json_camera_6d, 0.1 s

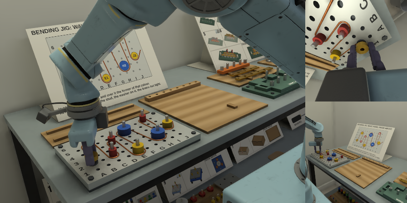R -130 106 636, 7 93 37, 6 37 -93, 26. Camera 368, -6 -93 -37
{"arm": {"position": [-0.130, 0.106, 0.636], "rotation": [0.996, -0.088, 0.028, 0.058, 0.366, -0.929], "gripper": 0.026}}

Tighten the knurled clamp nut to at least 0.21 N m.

{"arm": {"position": [-0.125, 0.103, 0.635], "rotation": [0.914, 0.097, -0.393, -0.400, 0.365, -0.841], "gripper": 0.000}}
